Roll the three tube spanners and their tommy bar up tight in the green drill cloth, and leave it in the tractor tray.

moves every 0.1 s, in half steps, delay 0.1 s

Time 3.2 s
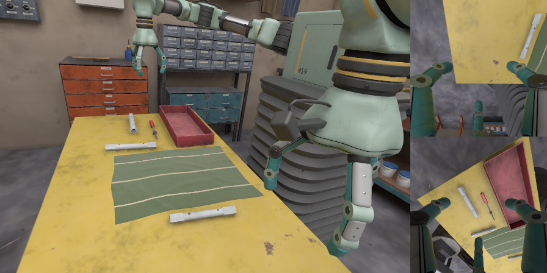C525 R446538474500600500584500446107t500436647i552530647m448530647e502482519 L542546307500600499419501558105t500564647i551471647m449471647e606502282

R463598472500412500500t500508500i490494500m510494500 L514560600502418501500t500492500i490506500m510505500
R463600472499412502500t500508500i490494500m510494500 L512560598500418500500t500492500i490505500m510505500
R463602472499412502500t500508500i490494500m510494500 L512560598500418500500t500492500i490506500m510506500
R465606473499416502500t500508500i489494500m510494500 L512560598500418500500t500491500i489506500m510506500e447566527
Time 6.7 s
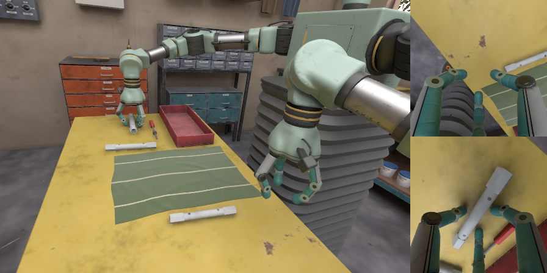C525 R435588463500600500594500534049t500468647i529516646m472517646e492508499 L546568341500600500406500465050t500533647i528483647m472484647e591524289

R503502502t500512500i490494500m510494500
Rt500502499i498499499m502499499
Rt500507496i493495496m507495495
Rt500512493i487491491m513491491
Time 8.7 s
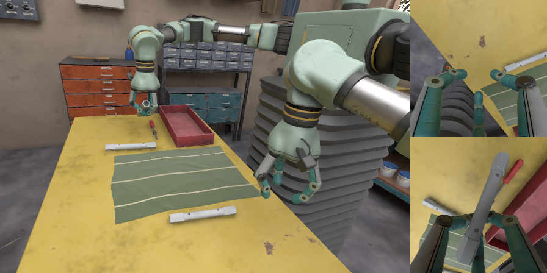C525 R456568435500600500594500534000t500491641i507503640m494503640e491496496 L546568341500600500406500465050t500533647i528483647m472484647e591524289

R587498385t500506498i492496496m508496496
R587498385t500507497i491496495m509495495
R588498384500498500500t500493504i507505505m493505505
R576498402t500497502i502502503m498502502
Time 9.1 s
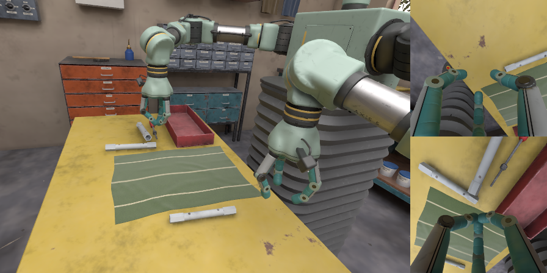C525 R470568416500600500594500534000t500492643i506503641m494503641e489497484 L546568341500600500406500465050t500533647i528483647m472484647e591524289

R549498437t500494503i506504504m493504504
hold
R507498493i503502502
hold
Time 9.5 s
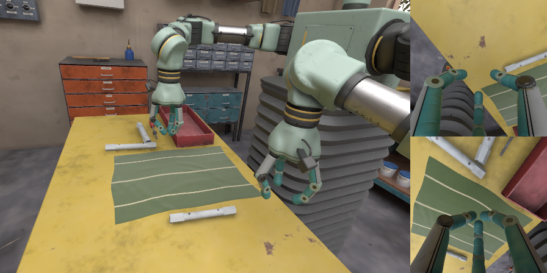C525 R479568403500600500594500535010t500486646i511506645m489506645e488498473 L546568340500600500406500465050t500533647i528483647m472484647e591524289

hold
hold
R479498534500498500500t500493500i505503500m495504500
R454498566500496500500t500485500i513507500m487508500
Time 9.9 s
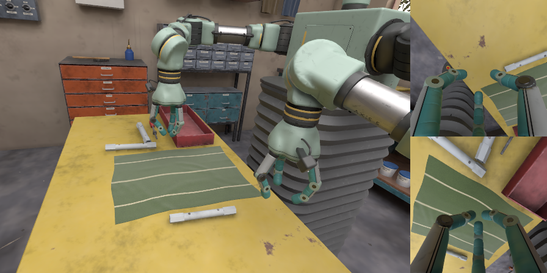C525 R479568403500600500594500535013t500485646i513507647m487507646e488498472 L546568341500600500406500465050t500533647i528483647m472484647e591524289

R432498594500496500500t500483500i515509500m485509500
R425498604500494500500
R424498606
R425498604500494500500
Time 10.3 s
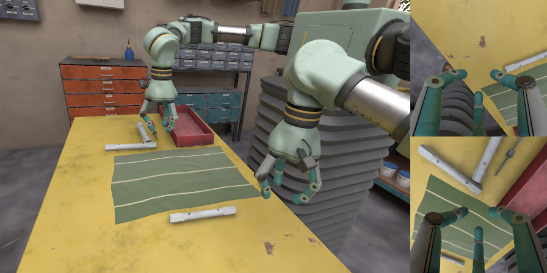C525 R471568414500600500593500537045t500469646i526515647m474515646e489497482 L546568341500600500406500465050t500533647i528483647m472484647e591524289

R425500604
R429508599500494500500
R441534585
R455558564
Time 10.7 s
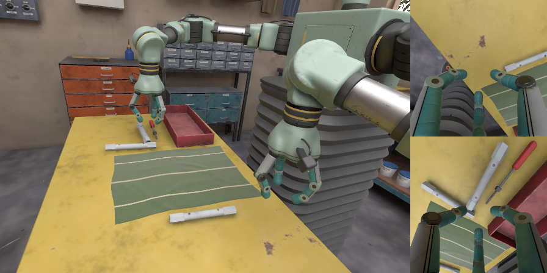C525 R458568431500600500592500540050t500467646i529517647m471517646e490496493 L546568341500600500406500465050t500533647i528483647m472484647e591524289

R475556539
hold
hold
hold
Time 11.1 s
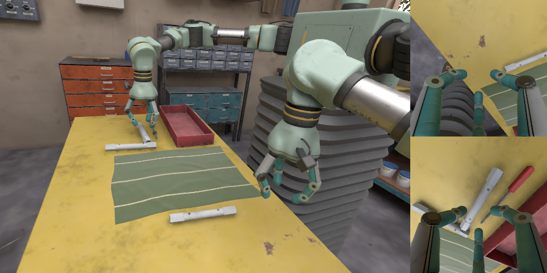C525 R452577439501600500591499541050t500467646i529517647m471517646e491501496 L546568341500600500406500465050t500533647i528483647m472484647e591524289

hold
R502518504
R503538507
R501558508
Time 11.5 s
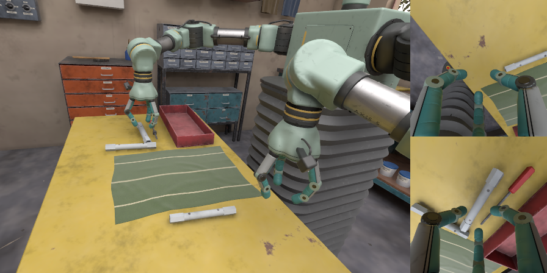C525 R452577439500600500591500541050t500467646i529517647m471517646e491501496 L546568341500600500406500465050t500533647i528483647m472484647e591524289

R500560510499498502500
R501544508
hold
hold
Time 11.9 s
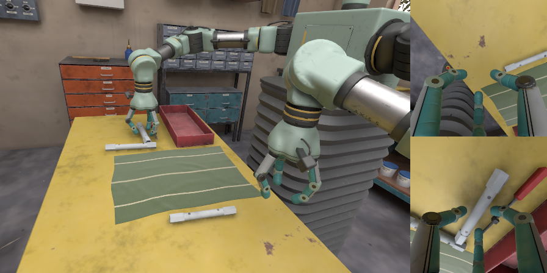C525 R452586440500600500591500542050t500467646i529517647m471517646e491507496 L546568341500600500406500465050t500533647i528483647m472484647e591524289

hold
hold
R502500501t500508500i493496500m507496500
R502504501t500511500i490494500m510494500
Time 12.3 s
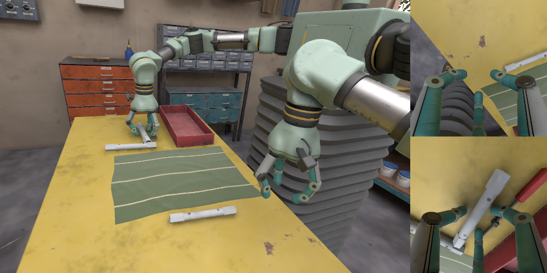C525 R452587440500600500591500542050t500467646i528517647m471517646e491507496 L546568341500600500406500465050t500533647i528483647m472484647e591524289

R502506501t500512500i490494500m510494500
R503506500t500512500i489494500m510494500
Rt500500499i498499499m501499499
Rt500505497i492495496m507496496
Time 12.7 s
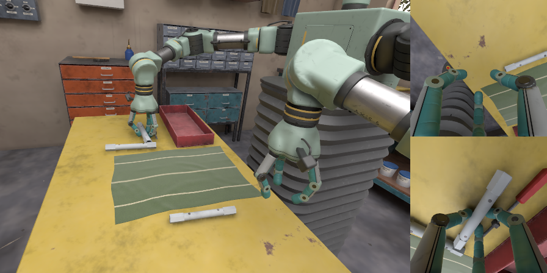C525 R452588440499600500591501542028t500478648i519512647m481512647e491508496 L546568341500600500406500465050t500533647i528483647m472484647e591524289

Rt500510493i486491491m513491491
Rt500514493i484490490m515490491
Rt500515494i486490492m513490493
R504494501i491491495
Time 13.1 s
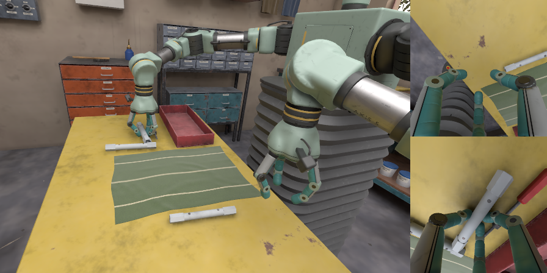C525 R452588440499600500591501542016t500479645i509510642m490509642e491508496 L546568341500600500406500465050t500533647i528483647m472484647e591524289

R503462502i495491497m505492497
R504424501i497491497m504492497
R508390491
R522382476500502500500
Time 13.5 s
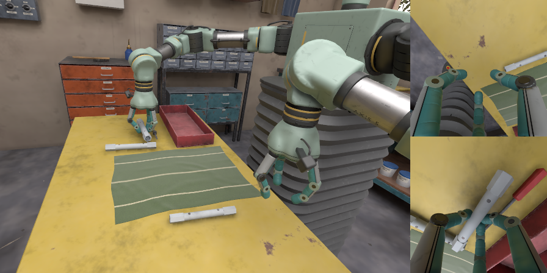C525 R452583440500600500591500542014t500479646i507509642m492509642e491506496 L545568341500600500406500465050t500533647i528483647m472484647e591524289

R543406445
R564440415501504498500t500515493i497490496m504491496
R581470391501504498500
R586486380
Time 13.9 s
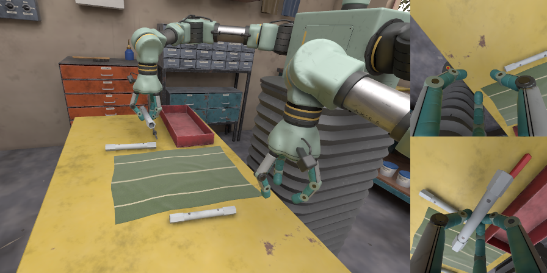C525 R459569432500600500591500540014t500479646i507509642m492509642e491497495 L546568341500600500406500465050t500533647i528483647m472484647e591524289

R590494378500504500500m503490496
R593496377500504500500
R593498377t500516493i498489496
R593496377498504499500
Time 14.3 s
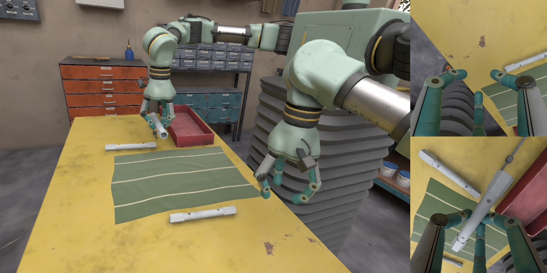C525 R473568412500600500592500538014t500479646i507509642m492509642e489497482 L546568341500600500406500465050t500533647i528483647m472484647e591524289

R590498378498504499500
R588504381498506499500m502489496
R576528397
R563556420i499489497
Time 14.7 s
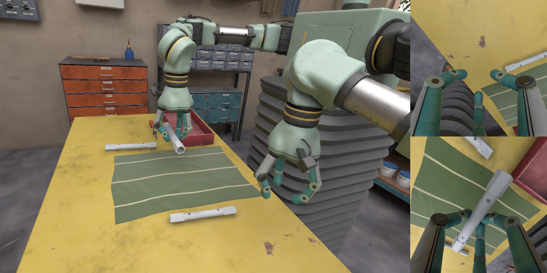C525 R487568392500600500593500536014t500478646i507508642m492508642e489499464 L546568340500600500406500465050t500533647i528483647m472484647e591524289

R540574453499502502500
R520580478
R506572495
R502564501t500516492i500489497m501490497
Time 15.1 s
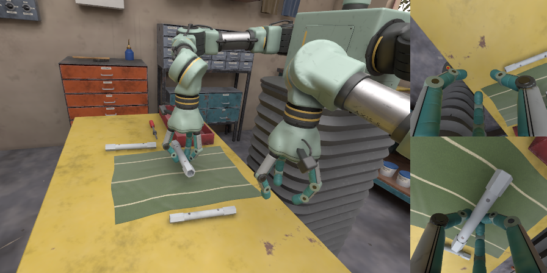C525 R493580384500600500594500535013t500478646i507508642m492508642e491506453 L546568340500600500406500465050t500533647i528483647m472484647e591524289

R502542504
hold
R500504503t500515493i494493495m506493495
hold
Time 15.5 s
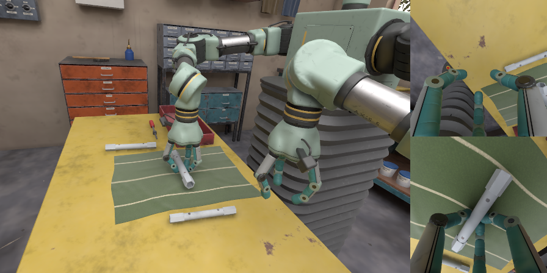C525 R493587384500600500594500535014t500478646i508508642m492508642e492512453 L546568340500600500406500465050t500533647i528483647m472484647e591524289

hold
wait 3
R501496506
hold
hold
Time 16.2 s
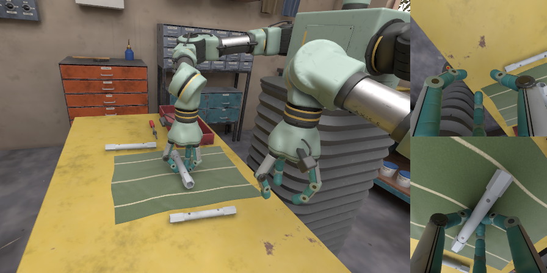C525 R493587384500600500594500535013t500478646i507509642m493509641e492512453 L546568340500600500406500465050t500533647i528483647m472484647e591524289

hold
R502496501
hold
Rt500511495i496494497m504494497
R500500503t500504499i499498499m501498499
Rt500499500i501500500m499500500
Rt500498500i502501500m498501500
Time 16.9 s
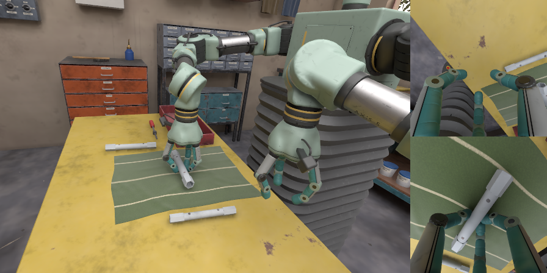C525 R493587384500600500594500535014t500478646i507509642m492509642e492512453 L546568340500600500406500465050t500533647i528483647m472484647e591524289

R500490503t500497499i503501500m497501500
R503458502t500497499i504502500m496502500
R502422504t500494500i512504503m488504503
R496396517i513504504m487504504
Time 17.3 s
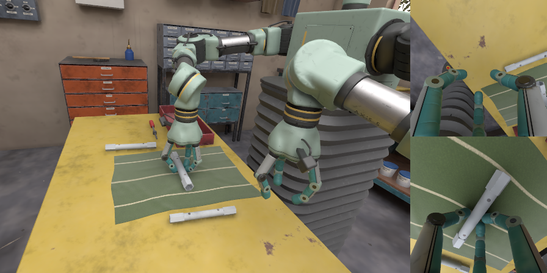C525 R493586384500600500594500535021t500474646i510510642m490510642e492511453 L546568340500600500406500465050t500533647i528483647m472484647e591524289

R487392532t500498501i512503504m489503504
R473416567i507502502m493502502
R457446597i504501501m496501501
R447476622i503501501
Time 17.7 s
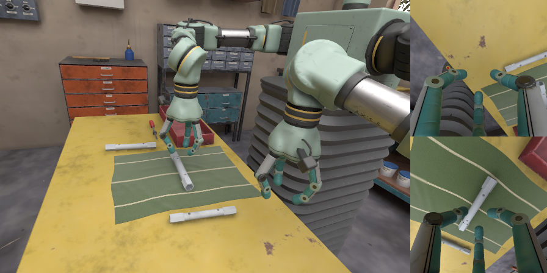C525 R491571388499600499594501535040t500470647i523514646m477514646e490501458 L546568340500600500406500465050t500533647i528483647m472484647e591524289

R440490631
R441496634
R441498634501502498500
R441498634
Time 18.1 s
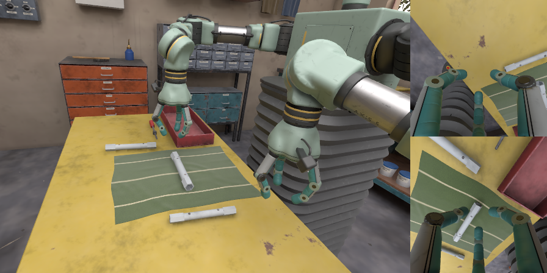C525 R482568407500600499594501535043t500470647i526515647m475515646e488498477 L546568341500600500406500465050t500533647i528483647m472484647e591524289

R441498634
R439498633
R439498633
R439498633
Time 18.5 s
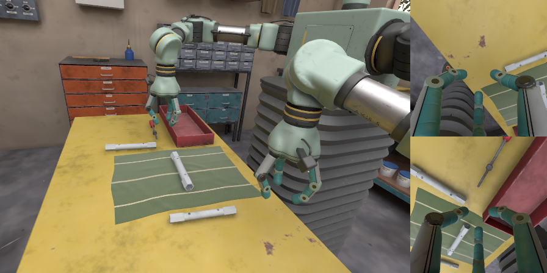C525 R472568428500600500594500534043t500470647i526515647m475515646e491496495 L546568341500600500406500465050t500533647i528483647m472484647e591524289

R442498633
R440498631
R443506628
R450532611502502501500
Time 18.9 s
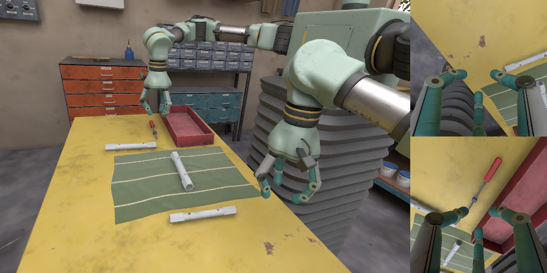C525 R462568449501600500594500534043t500470647i526515647m475515646e496496510 L546568341500600500406500465050t500533647i528483647m472484647e591524289

R462558586
R478556553
R491536528
hold
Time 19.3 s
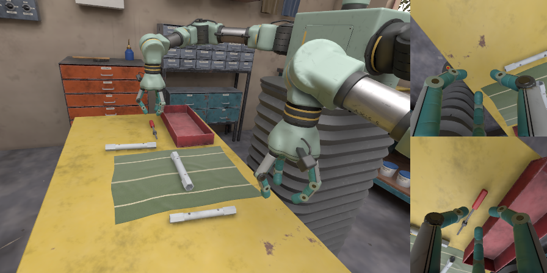C525 R455575464501600500594499533043t500470647i526515647m475515646e499499517 L546568341500600500406500465050t500533647i528483647m472484647e591524289

hold
hold
hold
hold
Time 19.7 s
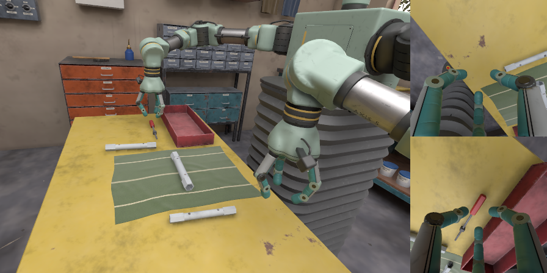C525 R454577466500600500594500533043t500470647i526515647m475515646e499500517 L546568341500600500406500465050t500533647i528483647m472484647e591524289

R502496497
R503496495
hold
hold
hold
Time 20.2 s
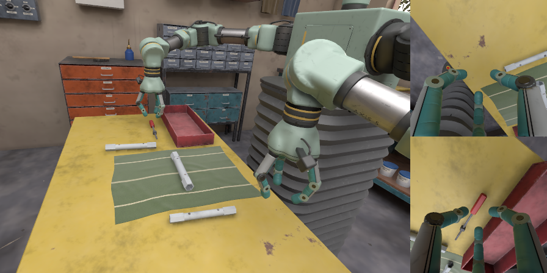C525 R454577465500600500594500533043t500470647i526515647m475515646e499500517 L546568341500600500406500465050t500533647i528483647m472484647e591524289

hold
R502506501500512500500
R503514502500526500500
R502528504500534500500
R504536505499534502500
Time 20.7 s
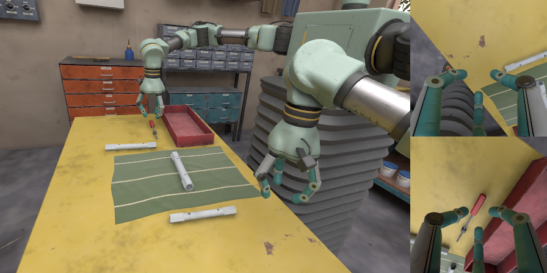C525 R454578465500600500596500526043t500470647i526515647m475515646e499500517 L546568341500600500406500465050t500533647i528483647m472484647e591524289

R504546505499524502500
R503548502
R502536501500506500500
hold
